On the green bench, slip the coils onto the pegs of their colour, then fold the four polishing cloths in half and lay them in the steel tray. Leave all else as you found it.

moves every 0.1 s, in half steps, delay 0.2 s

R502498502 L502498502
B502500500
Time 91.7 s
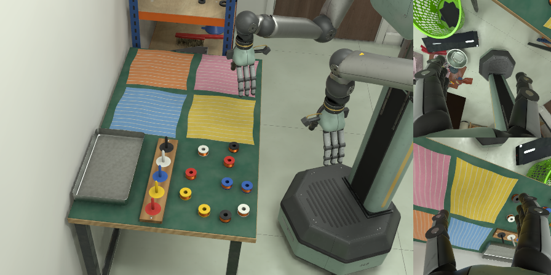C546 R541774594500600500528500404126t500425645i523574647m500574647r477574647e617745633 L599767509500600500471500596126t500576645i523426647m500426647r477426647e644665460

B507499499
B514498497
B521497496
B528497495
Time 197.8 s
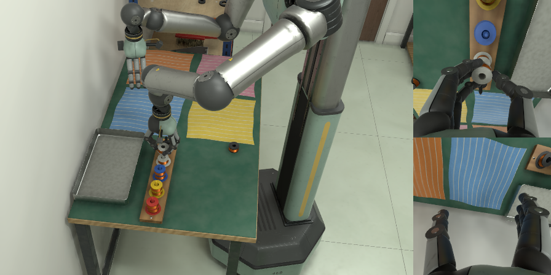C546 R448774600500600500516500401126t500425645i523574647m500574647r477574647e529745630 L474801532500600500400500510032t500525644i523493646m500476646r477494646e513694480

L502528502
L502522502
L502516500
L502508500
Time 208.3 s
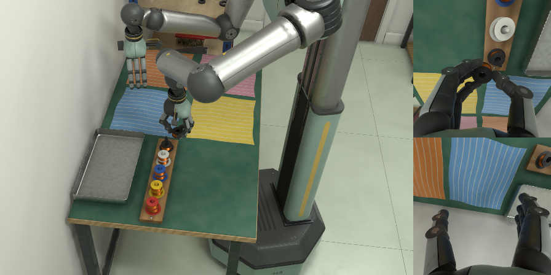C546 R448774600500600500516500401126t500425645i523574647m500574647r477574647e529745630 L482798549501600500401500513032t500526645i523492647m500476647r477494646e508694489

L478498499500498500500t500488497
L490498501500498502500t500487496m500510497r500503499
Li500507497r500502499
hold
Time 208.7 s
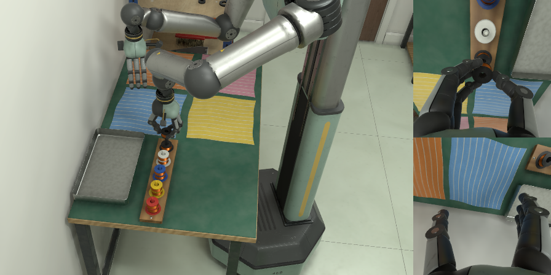C546 R448774600500600500516500401126t500425645i523574647m500574647r477574647e529745630 L476798549501600500401501510031t500526645i523492647m500477647r477495646e507694491

hold
L500506498
L500514498
L500520500
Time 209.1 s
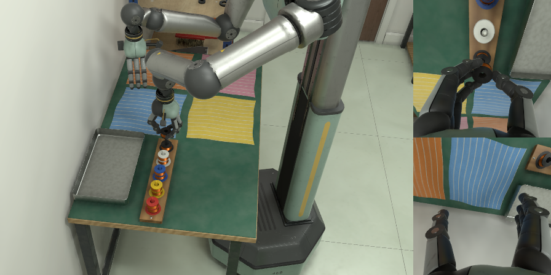C546 R448774600500600500516500401126t500425645i523574647m500574647r477574647e529745630 L476799549500600500401500510031t500526645i523492647m500477647r477495646e507694491

L502524502
L500528502500500500500
L500528500
L500524500
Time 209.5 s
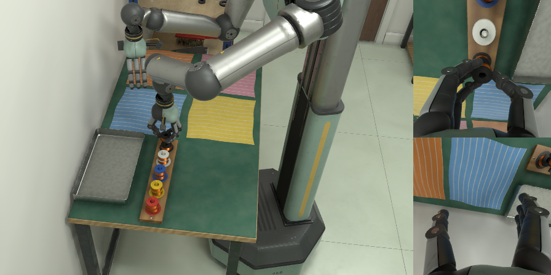C546 R448774600500600500516500401126t500425645i523574647m500574647r477574647e529745630 L476805549500600500401500510031t500526645i523492647m500476647r477495646e507697493

L500518500
L502510500
hold
hold
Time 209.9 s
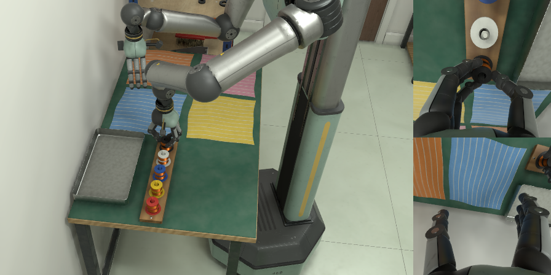C546 R448774600500600500516500401126t500425645i523574647m500574647r477574647e529745630 L476809549500600500401500510031t500525645i523492647m500476647r477495646e508700494

hold
Lt500494499i500504499m500505499r500501500
Lt500501500i500501500m500501500r500501500
Li500499500m500499500r500499500
hold
Lt500501500i500499500m500499500r500498500
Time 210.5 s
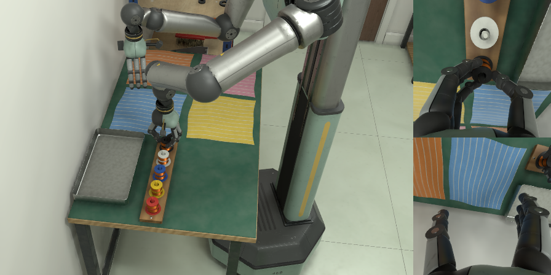C546 R448774600500600500516500401126t500425645i523574647m500574647r477574647e529745630 L476809549500600500401500510034t500527645i523491647m500475647r477494646e508700494

Li500499500m500499500r500498500
Lt500505500i500494500m500495500r500494500
Lt500508500i500486499m500491499r500484500
Lt500511500i500478498m500490499r500480500
Lt500512500i500474498m500489500r500470499
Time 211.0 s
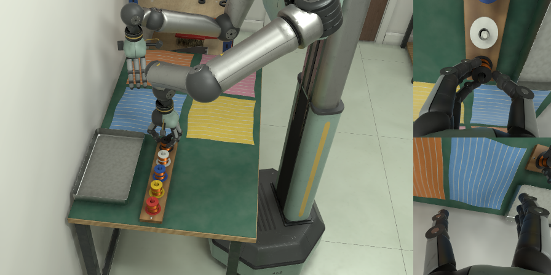C546 R448774600500600500516500401126t500425645i523574647m500574647r477574647e529745630 L475809549500600500401500510040t500529645i523487647m500472647r477490646e508700494

Lt500510500i500483500r500480500
Lt500506500i500492501m500496500r500490501
Lt500502500i500499501m500499500
Lm500502500
